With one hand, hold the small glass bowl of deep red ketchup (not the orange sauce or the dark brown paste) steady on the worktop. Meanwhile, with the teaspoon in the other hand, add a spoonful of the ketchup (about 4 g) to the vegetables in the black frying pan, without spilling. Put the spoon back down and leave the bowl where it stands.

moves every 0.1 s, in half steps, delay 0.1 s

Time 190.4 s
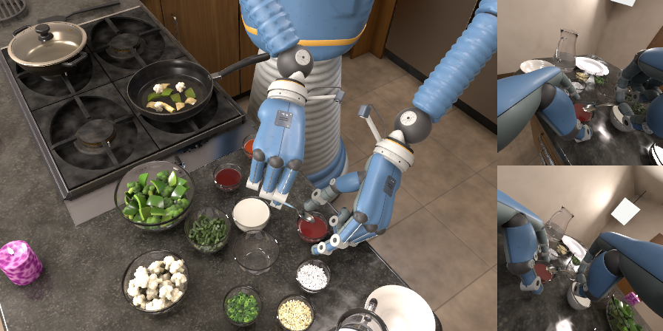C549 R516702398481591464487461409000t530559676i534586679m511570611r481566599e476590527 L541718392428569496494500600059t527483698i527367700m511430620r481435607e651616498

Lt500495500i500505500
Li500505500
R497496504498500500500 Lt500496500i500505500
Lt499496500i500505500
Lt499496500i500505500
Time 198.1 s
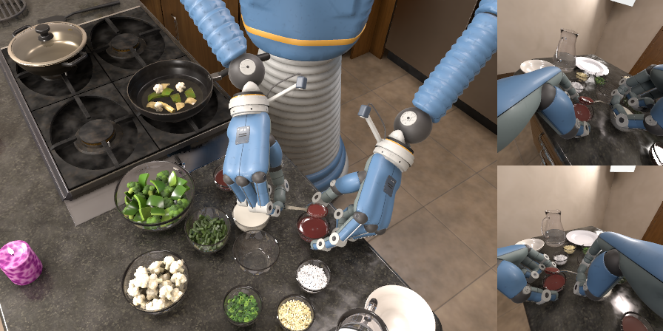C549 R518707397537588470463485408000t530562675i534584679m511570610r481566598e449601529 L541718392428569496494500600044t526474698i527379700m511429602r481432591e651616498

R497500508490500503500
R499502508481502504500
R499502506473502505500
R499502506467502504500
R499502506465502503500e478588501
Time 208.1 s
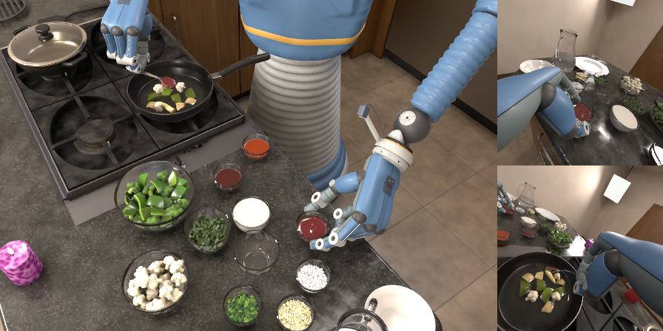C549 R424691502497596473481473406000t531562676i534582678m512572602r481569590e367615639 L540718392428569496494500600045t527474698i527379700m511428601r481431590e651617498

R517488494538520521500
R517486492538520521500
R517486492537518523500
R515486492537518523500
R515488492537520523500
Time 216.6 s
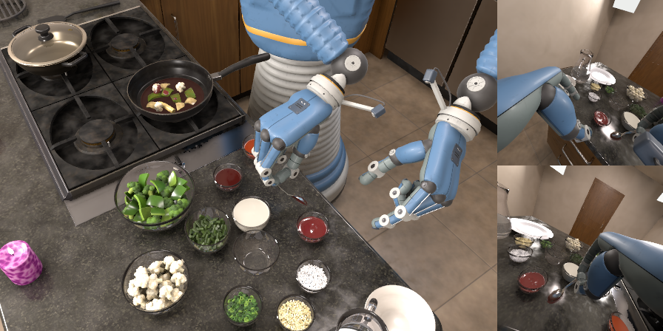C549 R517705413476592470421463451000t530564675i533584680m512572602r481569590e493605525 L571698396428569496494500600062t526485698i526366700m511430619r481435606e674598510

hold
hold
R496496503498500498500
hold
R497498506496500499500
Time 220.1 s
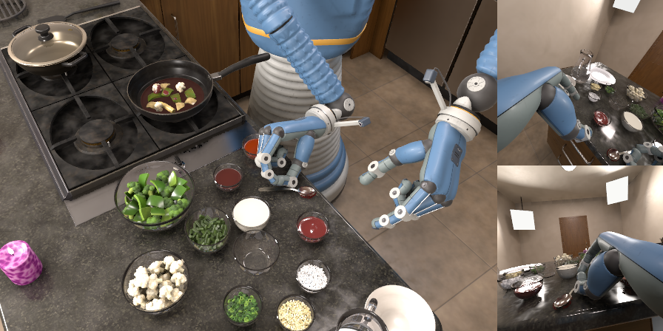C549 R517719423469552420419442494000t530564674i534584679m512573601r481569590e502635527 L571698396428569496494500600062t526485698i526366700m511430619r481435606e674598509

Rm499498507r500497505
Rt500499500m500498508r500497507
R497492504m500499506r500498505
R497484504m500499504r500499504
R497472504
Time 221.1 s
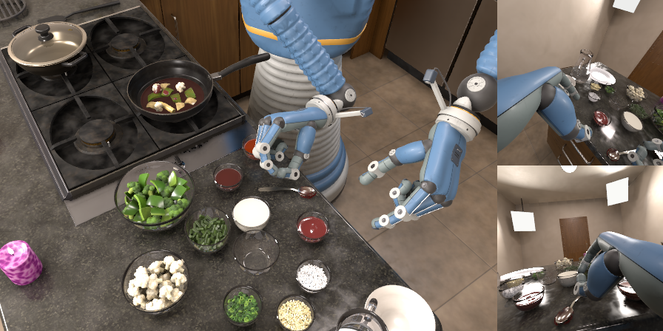C549 R517710424469552420419442494000t529557675i533590678m511570611r481565600e499626526 L571698396428569496495500600062t526485698i526366700m511430619r481435606e674598509

R504402531m500500508
R504408531
R503424527t500499499
R501446520i500499500
R498470512
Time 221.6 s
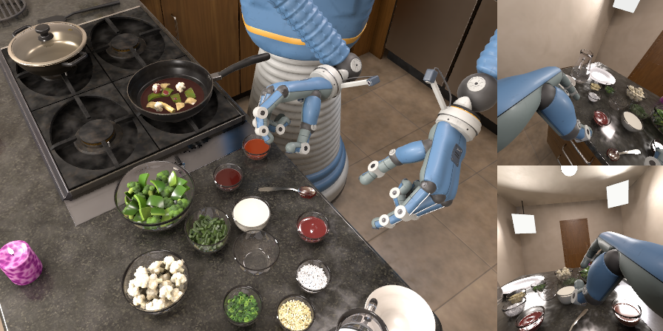C549 R519690429470552420419442493023t529541676i530609679m511570619r481564607e495608525 L571698397428569496495500600062t526485698i526366700m511430619r481435606e674598509

hold
hold
hold
hold
hold
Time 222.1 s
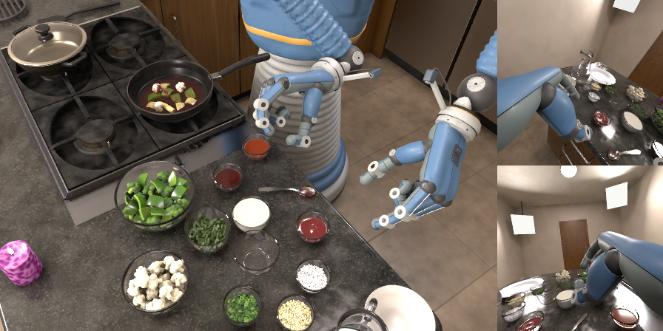C549 R519687430469552420419442494022t529541676i531608679m511570619r481564607e494606525 L571698396428569496494500600062t526485698i526366700m511430619r481435606e674598509

hold
hold
hold
hold
hold
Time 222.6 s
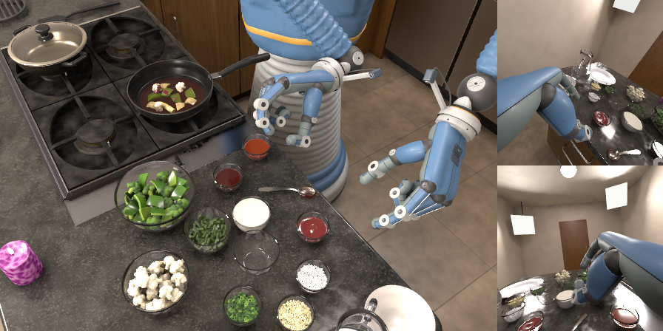C549 R519687430469552420419441494022t529541676i531608679m511570619r481564607e494606525 L571698396428569496494500600062t526485698i526366700m511430619r481435606e674598509

hold
hold
hold
hold
hold
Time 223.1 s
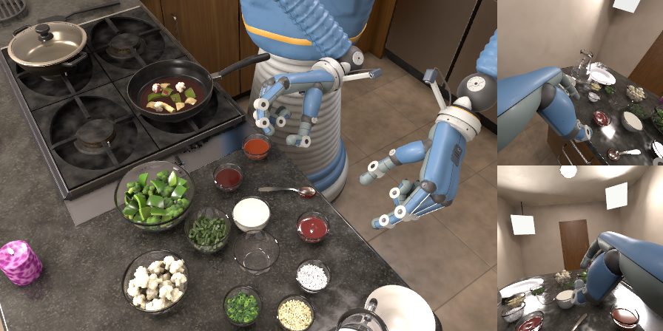C549 R519687430469552420419441494022t529541676i531608679m511570619r481564607e494606525 L571698396428569496494500600062t526485698i526366700m511430619r481435606e674598509

hold
hold
hold
hold
hold
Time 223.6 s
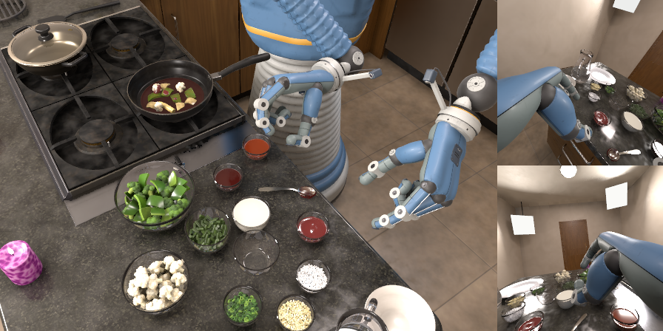C549 R519687430469552420419441494022t529541676i531608679m511570619r481564607e494606525 L571698396428569496494500600062t526485698i526366700m511430619r481435606e674598509

done
